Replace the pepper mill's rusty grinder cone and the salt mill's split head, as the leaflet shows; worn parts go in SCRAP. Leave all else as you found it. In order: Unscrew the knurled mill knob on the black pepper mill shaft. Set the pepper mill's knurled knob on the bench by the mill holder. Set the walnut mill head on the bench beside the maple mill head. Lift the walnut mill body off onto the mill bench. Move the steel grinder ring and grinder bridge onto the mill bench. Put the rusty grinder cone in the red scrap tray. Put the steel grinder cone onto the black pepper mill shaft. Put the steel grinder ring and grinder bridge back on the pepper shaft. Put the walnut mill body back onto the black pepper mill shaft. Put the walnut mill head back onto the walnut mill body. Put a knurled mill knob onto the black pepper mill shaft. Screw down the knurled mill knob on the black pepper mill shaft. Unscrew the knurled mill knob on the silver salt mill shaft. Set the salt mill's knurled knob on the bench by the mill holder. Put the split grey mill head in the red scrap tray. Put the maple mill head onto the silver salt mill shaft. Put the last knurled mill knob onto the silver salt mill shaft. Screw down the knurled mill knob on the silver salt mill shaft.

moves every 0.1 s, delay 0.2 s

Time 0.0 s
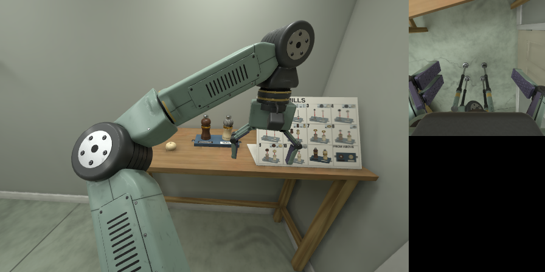C526 R538552324500600500596500471120e462534302 E517525

hold
R500498500
R500493500e500493500
R500486500e500486500
R500480500e500480500
R500475500e501478500
R500473500e502476500
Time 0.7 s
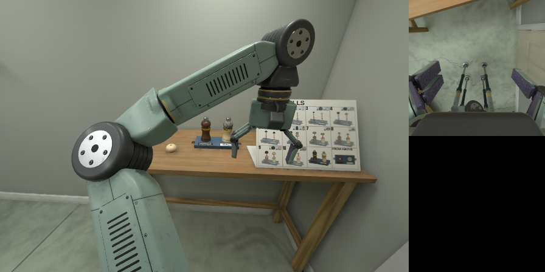C526 R538551324500600500596500471120e462535302 E517525

R500478500e501478500
R500479500e500479500
R500480500e500480500
R500479500e500479500
R500480500e500479500
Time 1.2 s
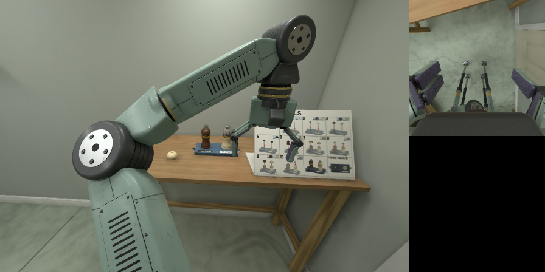C526 R538550324500600500596500471120e462534302 E517525

R500481500e499480500
R500481500e500480500
R500479500e500479500
R500478500e500479500
R500480500e499480500
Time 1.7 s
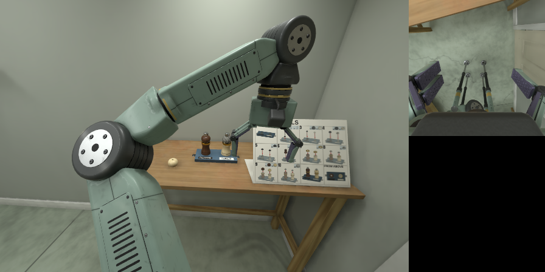C526 R538550324500600500596500471120e462534302 E517525

R500487500e497483501
R500494500
hold
hold
hold
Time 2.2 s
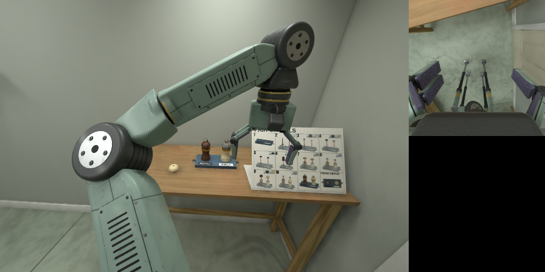C526 R538552324500600500596500471120e462534303 E517525

hold
E499500
E486509
R500500500 E459526
E428545
E410556
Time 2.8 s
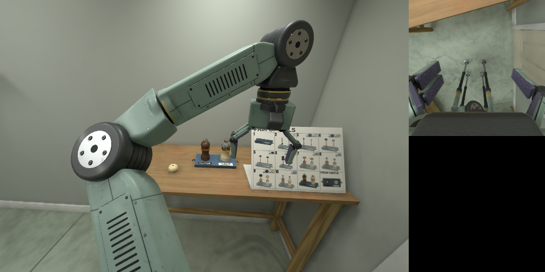C526 R537551325500600500596500472120e461534302 E516526

E414553
E439538
hold
hold
hold
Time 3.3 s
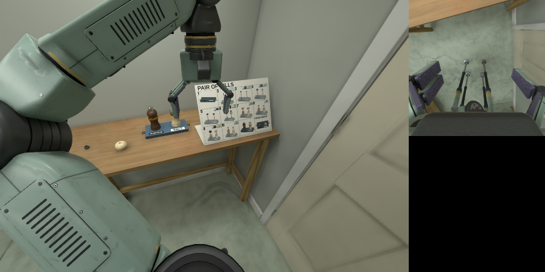C540 R496546332500600500599500511120e435528282 E493540

hold
hold
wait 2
B504502502
B513506507
B524512513
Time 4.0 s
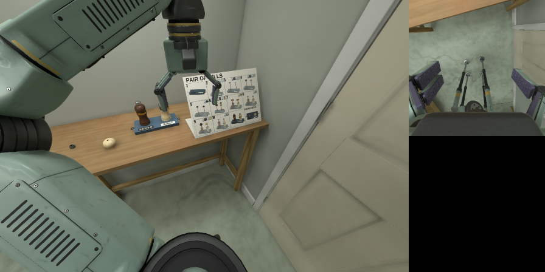C542 R492545332500600500599500516120e433528280 E491541

B535517518
B544521522
B550524525
B554527528
B558529531
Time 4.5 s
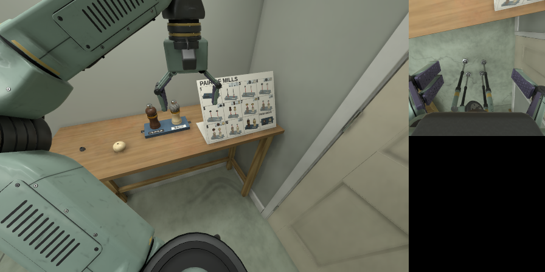C542 R492545332500600500599500516120e433528280 E491541

B559530531
B557529530
B553527528
B548524526
B540520522
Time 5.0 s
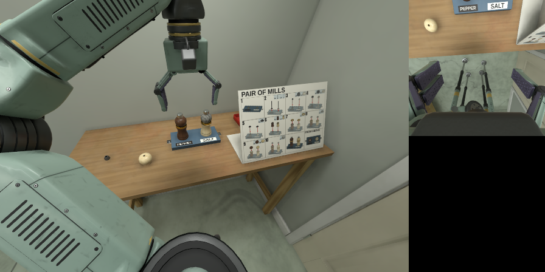C542 R492546332500600500599500516120e433528279 E491541

B532515517
B522510511
B512505506
hold
hold
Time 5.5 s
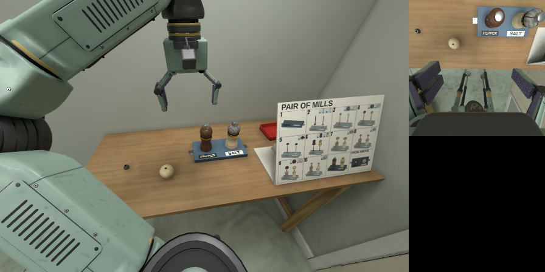C542 R492545332500600500599500516120e433528280 E491541

hold
hold
hold
hold
R506507512500508500460
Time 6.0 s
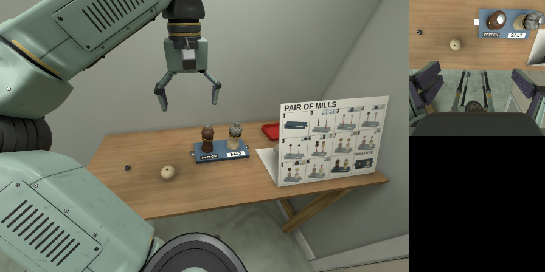C542 R492545332500600500599500516120e433528280 E491541

R512515526500517500460
R518523537500523500460
R520527540500526500460
R519531538501528500460e513521536
R517535534501528500460
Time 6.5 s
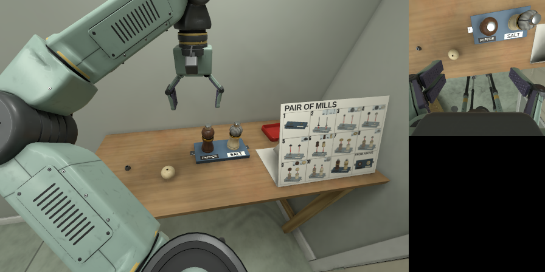C542 R495549340500600500600500499114e436532290 E491541

R512532524501522500460
R508527516501517500460
R504515508501509500466
hold
R500500500
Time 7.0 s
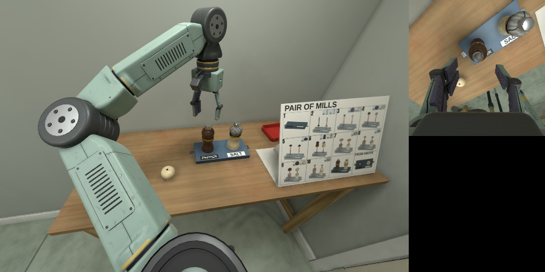C542 R504567357500600500588500453065e441544305 E491541

hold
R500502500
R502509500500502500500
R503517499500503500500
R502522499500503500500
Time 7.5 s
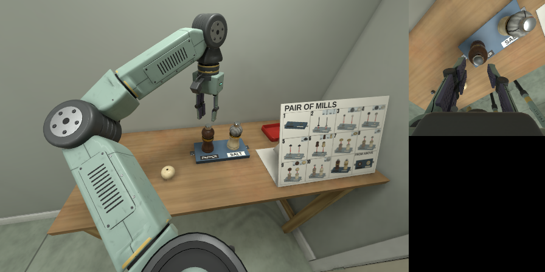C542 R504569358500600500587500451040e440545306 E491541

R500522499500503500500
R500518500500503500500
R500513500
R500506500
hold
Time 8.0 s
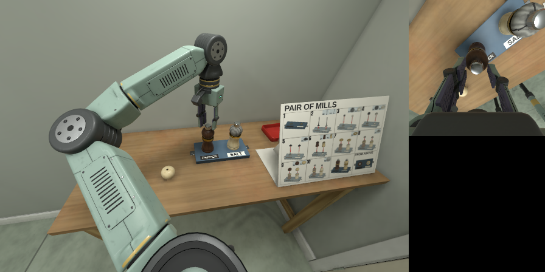C542 R505579357500600500584500446040e438550306 E491541

hold
R500500500500500499476
hold
hold
hold
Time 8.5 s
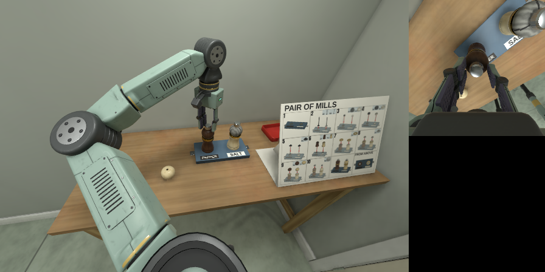C542 R505580357500600500584500446037e438551306 E491541

hold
hold
hold
hold
hold
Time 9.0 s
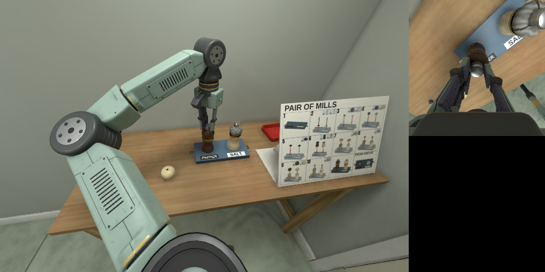C542 R505580357500600500584500446024e437552306 E491541

hold
R500500500500477500500
R500500500500454500500e500481490
R500500500500445500500
R500500500500444500500
R500500500500443500500
R500500500499443500500e503486493
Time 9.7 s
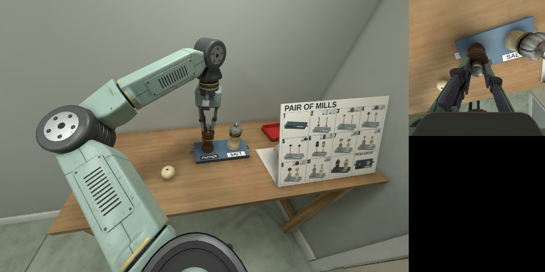C542 R505580357500600500600500495024e437546303 E491541

R499500500499444500500e502492496
R499500500500444500500e500500501
R499500500500444500500
R499500500500443500500e501499500
R499500500500443500500e501501501
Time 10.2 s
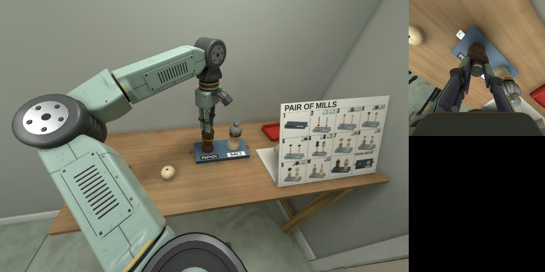C542 R505580357500600500554499584024e438540300 E491541

R499500500499443500500e500502501
R499500499499443500500e500501501
R499500499500443500500e500500500
R499500499499443500500e500503502
R499500499499444500500e500501501
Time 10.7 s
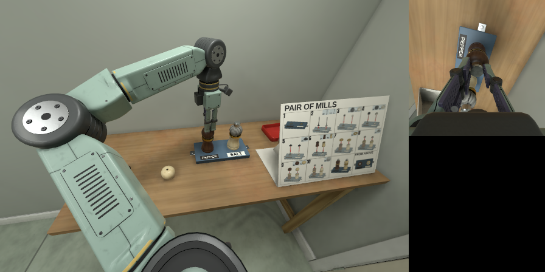C542 R505580358500600500454500589024e438539300 E491541

R499500499499444500500e500501501
R500500499499443500500e499503502
R500500499500444500500e500500500
R500500499500445500500e500499499
R500500499500444500500e500498498
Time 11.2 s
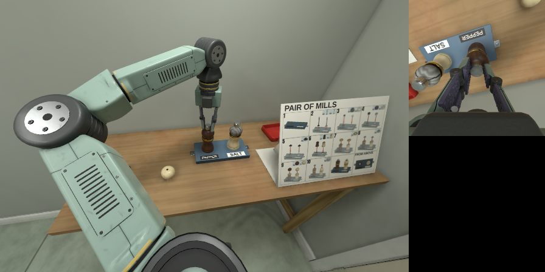C542 R505580358500600500400500504024e438540300 E491541

R500500499499444500500e499502501
R500500499500445499500e499501500
R500500499500443499500e499502500
R501500499500444500500
R501500499500448500510e501498499
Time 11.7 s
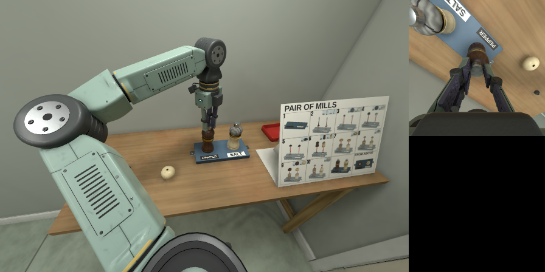C542 R505580358500600500446500416024e438539300 E491541

R501500500500467500500e499506503
R500500501500488499500
R499500500500498500500
R500500499500504500500
R500500500500524500500
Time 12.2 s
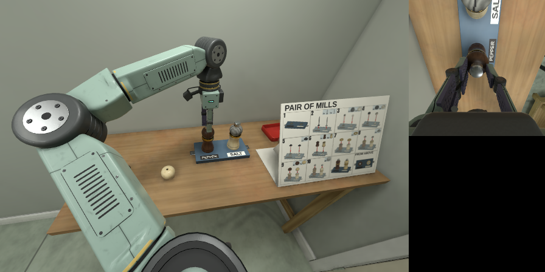C542 R505580358500600500514500401034e438539300 E491541

R500500501500544500500
R500500500500554500500
R500500500500555500500
R501500500500556500500e500510507
R500501500500556501500
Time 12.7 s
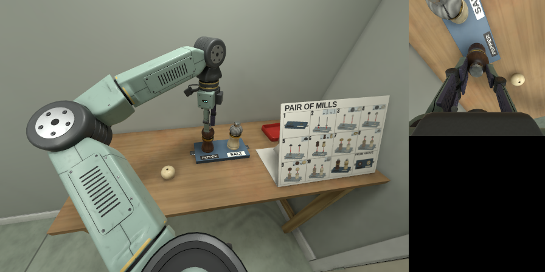C542 R505580358500600500461500408034e438544303 E491541

R500500499500556501500e500500500
R500500500500557500500e500501500
R500499501500555500500e500497498
R500500501500556500500e500502501
R500500500500556500500e499499499
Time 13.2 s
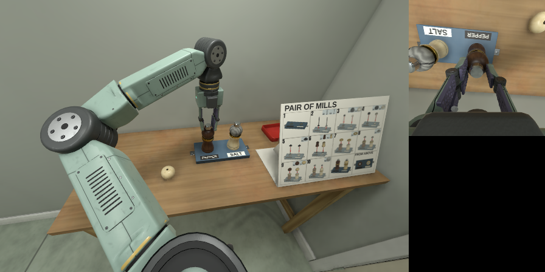C542 R505580357500600500401500488034e438548305 E491541

R500500500500556500500e499499499
R500500500500556500500e500497498
R500500500500556500500e500501500
R500500500500557500500e500499499
R500500500500556500500e500500500
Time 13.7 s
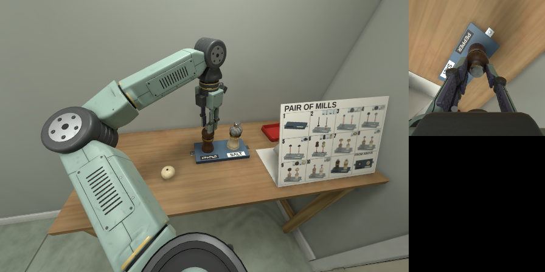C542 R505580358500600500439500579034e438548305 E491541

R500500500500556500500e499500499
R500500500500555500500e500502501
R500500500500555500500e500500500
R500500500500557500500e500502501
R500500500500557500500e500499500
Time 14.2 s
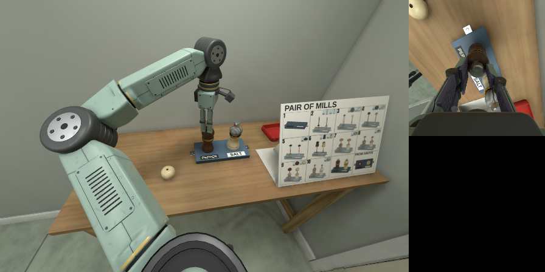C542 R505580358500600500537500593034e438548305 E491541

R500500500500557500500e500501501
R500500500500557500500e500500500
R500500500500556500500e500502501
R500500500500557500500e500499499
R500500500500553500500
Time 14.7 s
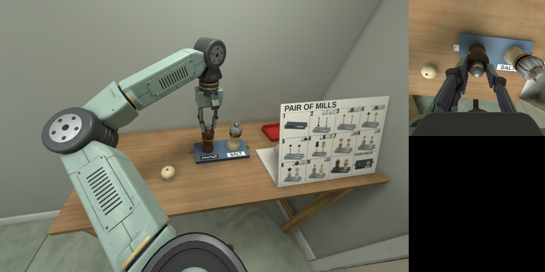C542 R505580358500600500599500514034e437548305 E491541

R500500500500533500500
R500500500500513500500
R500500500
R500500500500500500482
hold
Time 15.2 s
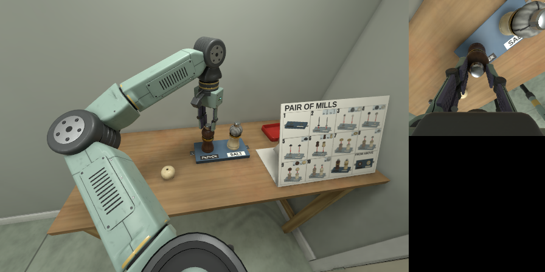C542 R505580358500600500584500445034e438550306 E491541

hold
hold
R500500500
hold
hold
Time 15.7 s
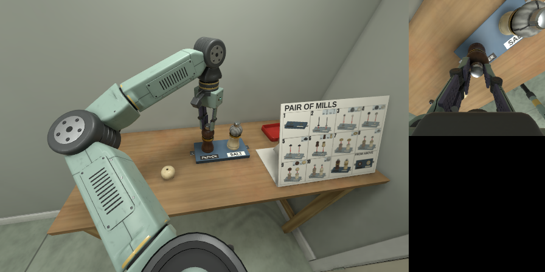C542 R505580358500600500584500445025e438550306 E491541

hold
R500500500500477500500
R500500500500453500490e500481490
R500500500500443500500
R500500500500444500500
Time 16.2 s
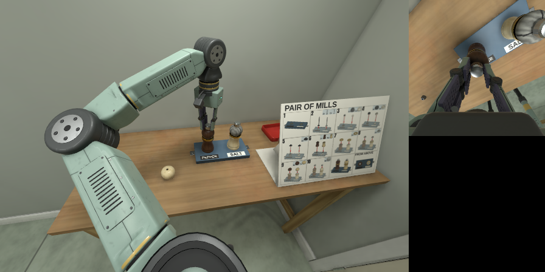C542 R505580358500600500590500456024e438549305 E491541

R500500500500444500500
R500500500500443500500e502490495
R499500500500443500500e501494497
R499500500499443500500e500498499
R500500500500444500500e500501501
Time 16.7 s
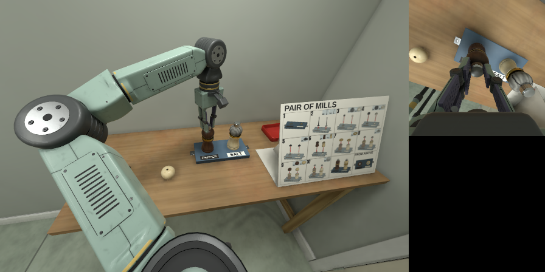C542 R505580358500600501583500555024e438540300 E491541

R500500500500443500500e500500500
R499500500500444500500e500502501
R499500499500444500500e500501500
R499500499500445500500e500501500
R500500499500443500500e499502501
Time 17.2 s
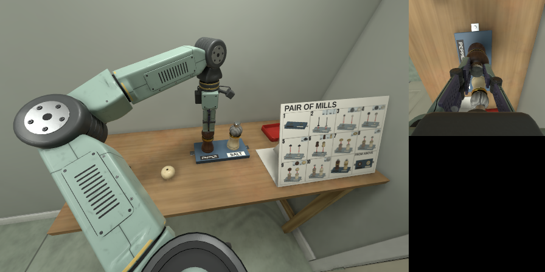C542 R505580358500600500484500599024e438539300 E491541

R500500499500444500500e500499500
R500500499500443500500e500498499
R500500499500443500500e500497498
R500500499500443500500e499502500
R500500499500444500500e499501499
